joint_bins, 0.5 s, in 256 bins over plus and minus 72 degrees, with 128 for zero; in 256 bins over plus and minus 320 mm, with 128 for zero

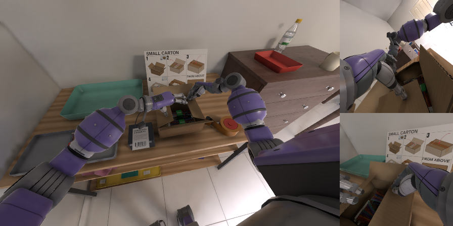R joints 36 33 13 90 68 -74 9, 527 -301 148, 4 66 -75, 100 -7 0, 0, tips 15 41 124, 21 51 125, 4 49 124, -12 50 121. L joints 68 13 -61 85 91 -38 -55, 469 -189 170, 13 -57 -81, 2 82 -57, 96, tips 14 10 124, 24 -104 125, 6 -103 125, -10 -40 66. Torso joints 464. Base. Head -22 50. Camera 142 -29 567, 60 -24 -77, -37 -93 0

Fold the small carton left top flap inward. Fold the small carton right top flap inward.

126 125 125 128 123 133 127 0 128 128 128 128 128 128 128 128 128 128 128 128 147 116 105 119 96 118 166 245 128 128 128 128 128 128 128 128 128 128 128 128 128 128 128 128 128 128
